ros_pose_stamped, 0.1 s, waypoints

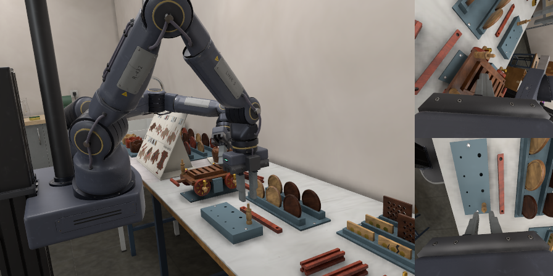R 393 -321 107, 0 0 -100, 100 -1 0, 22. L 492 13 104, -42 -51 -75, -65 -42 64, 0. Base. Camera -44 -1048 440, 41 89 -20, 90 -43 -8
right_pose: {position: {x: 0.3927, y: -0.3208, z: 0.1069}, orientation: {x: 0.710, y: 0.704, z: -0.001, w: 0.001}}
right_gripper: {position: 0.0224}
left_pose: {position: {x: 0.4924, y: 0.0126, z: 0.1041}, orientation: {x: 0.838, y: -0.418, z: -0.078, w: 0.342}}
left_gripper: {position: 0.0000}
base: {forward: 0.0000, left: 0.0000, turn_left: 0.000}

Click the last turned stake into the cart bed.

right_pose: {position: {x: 0.3931, y: -0.3208, z: 0.1070}, orientation: {x: 0.713, y: 0.701, z: -0.001, w: 0.000}}
left_pose: {position: {x: 0.4923, y: 0.0120, z: 0.1005}, orientation: {x: 0.840, y: -0.418, z: -0.075, w: 0.339}}
left_gripper: {position: 0.0003}
base: {forward: -0.0002, left: 0.0000, turn_left: 0.000}
